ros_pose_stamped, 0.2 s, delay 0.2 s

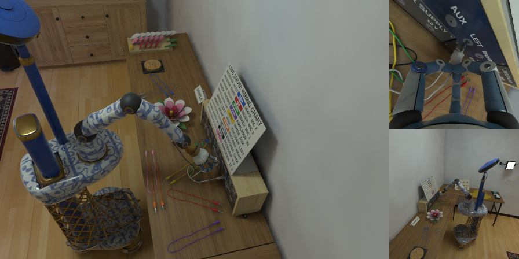R 584 -377 126, 52 -36 -77, -17 -93 32, 1, tips 0 -9 133, 6 2 130, -3 9 134. Base. Camera -30 -1082 1430, 38 56 -74, 86 -52 5
pose: {position: {x: 0.5843, y: -0.3770, z: 0.1261}, orientation: {x: 0.941, y: -0.035, z: 0.285, w: 0.180}}
gripper: {position: 0.0007}
thumb: {thumb_x: 0.0000, thumb_y: -0.0089, thumb_z: 0.1331}
index: {index_x: 0.0064, index_y: 0.0023, index_z: 0.1300}
middle: {middle_x: -0.0034, middle_y: 0.0087, middle_z: 0.1339}
base: {forward: 0.0000, left: 0.0000, turn_left: 0.000}

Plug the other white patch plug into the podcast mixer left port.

pose: {position: {x: 0.5843, y: -0.3762, z: 0.1262}, orientation: {x: 0.940, y: -0.034, z: 0.286, w: 0.180}}
gripper: {position: 0.0000}
thumb: {thumb_x: 0.0000, thumb_y: 0.0021, thumb_z: 0.1261}
index: {index_x: -0.0026, index_y: -0.0017, index_z: 0.1240}
middle: {middle_x: 0.0077, middle_y: -0.0043, middle_z: 0.1219}
